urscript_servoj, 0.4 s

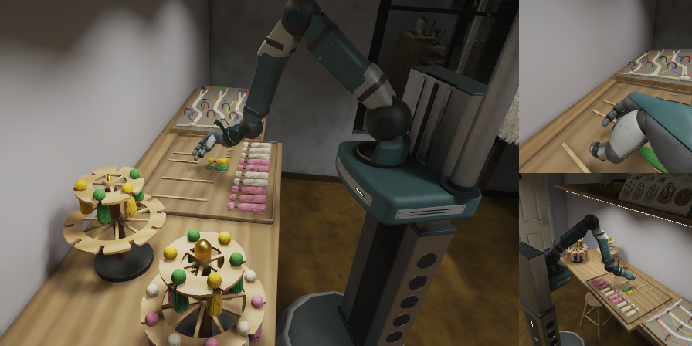R joints 39 45 121 -39 68, 536 -334 85, 74 12 -66, 6 -99 -11, 21, tips 15 22 124, 16 72 125, 6 44 74. Torso joints 708. Base. Camera 568 741 658, -20 -83 -51, -98 20 6
servoj([0.6747, 0.7774, 2.1045, -0.6756, 1.1839])
rq_move(200)
set_thumb([0.015, 0.022, 0.124])
set_index([0.016, 0.072, 0.125])
set_middle([0.006, 0.044, 0.074])
set_torso([0.708])
set_base([0.000, 0.000, 0.0000])

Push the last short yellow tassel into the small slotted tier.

servoj([0.8504, 0.7056, 2.1017, -0.3717, 1.0284])
rq_move(201)
set_index([0.015, 0.072, 0.125])
set_middle([0.006, 0.044, 0.073])
set_base([0.000, 0.000, 0.0005])
